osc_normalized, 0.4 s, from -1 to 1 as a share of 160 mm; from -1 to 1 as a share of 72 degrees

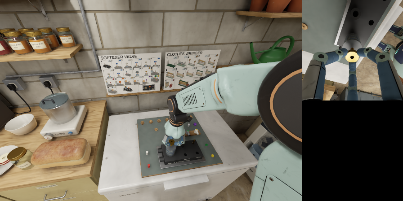R 372 43 166, 0 0 -100, -99 10 0, 25, tips 0 -21 147, 17 10 146, -18 10 146. Base. Camera 56 197 704, 77 -12 -63, -15 -99 0

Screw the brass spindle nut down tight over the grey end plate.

[-0.001, -0.005, -0.023, 0.000, 0.000, 0.000, 0.87, 0.000, 0.000, 0.000, 0.000, 0.000, 0.000, 0.000, 0.000, 0.000, 0.000, 0.000, 0.000]
